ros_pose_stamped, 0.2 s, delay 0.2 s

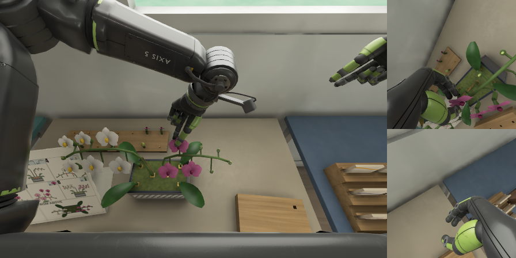R 431 -367 435, -2 55 -83, 44 -74 -50, 25, tips 15 27 124, 23 67 125, 6 67 125, -10 40 66, -21 39 60. L 328 41 309, -54 46 -71, -83 -11 55, 16, tips 14 -29 124, 24 -59 124, 7 -61 125, -10 -41 59, -22 -40 54. Base. Head 0 54. Camera 96 -3 684, 58 0 -81, 0 -100 0
right_pose: {position: {x: 0.4310, y: -0.3666, z: 0.4347}, orientation: {x: -0.932, y: -0.220, z: -0.058, w: 0.283}}
right_gripper: {position: 0.0246}
right_thumb: {thumb_x: 0.0152, thumb_y: 0.0272, thumb_z: 0.1244}
right_index: {index_x: 0.0233, index_y: 0.0668, index_z: 0.1253}
right_middle: {middle_x: 0.0060, middle_y: 0.0667, middle_z: 0.1251}
right_ring: {ring_x: -0.0101, ring_y: 0.0405, ring_z: 0.0663}
right_little: {little_x: -0.0213, little_y: 0.0393, little_z: 0.0596}
left_pose: {position: {x: 0.3278, y: 0.0406, z: 0.3092}, orientation: {x: 0.643, y: -0.665, z: -0.379, w: 0.037}}
left_gripper: {position: 0.0160}
left_thumb: {thumb_x: 0.0138, thumb_y: -0.0291, thumb_z: 0.1243}
left_index: {index_x: 0.0243, index_y: -0.0588, index_z: 0.1238}
left_middle: {middle_x: 0.0066, middle_y: -0.0613, middle_z: 0.1246}
left_ring: {ring_x: -0.0100, ring_y: -0.0405, ring_z: 0.0591}
left_little: {little_x: -0.0219, little_y: -0.0403, little_z: 0.0536}
base: {forward: 0.0000, left: 0.0000, turn_left: 0.000}
head: {pan: 0.002, tilt: 0.948}

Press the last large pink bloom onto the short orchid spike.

right_pose: {position: {x: 0.4309, y: -0.3670, z: 0.4346}, orientation: {x: -0.932, y: -0.220, z: -0.058, w: 0.283}}
right_gripper: {position: 0.0247}
right_thumb: {thumb_x: 0.0152, thumb_y: 0.0268, thumb_z: 0.1239}
right_index: {index_x: 0.0232, index_y: 0.0671, index_z: 0.1253}
right_middle: {middle_x: 0.0060, middle_y: 0.0659, middle_z: 0.1249}
right_ring: {ring_x: -0.0102, ring_y: 0.0406, ring_z: 0.0665}
right_little: {little_x: -0.0210, little_y: 0.0388, little_z: 0.0589}
left_pose: {position: {x: 0.3419, y: 0.0350, z: 0.3210}, orientation: {x: 0.643, y: -0.665, z: -0.379, w: 0.037}}
left_gripper: {position: 0.0173}
left_thumb: {thumb_x: 0.0147, thumb_y: -0.0310, thumb_z: 0.1243}
left_index: {index_x: 0.0230, index_y: -0.0654, index_z: 0.1258}
left_middle: {middle_x: 0.0066, middle_y: -0.0622, middle_z: 0.1248}
left_ring: {ring_x: -0.0101, ring_y: -0.0406, ring_z: 0.0625}
left_little: {little_x: -0.0209, little_y: -0.0393, little_z: 0.0576}
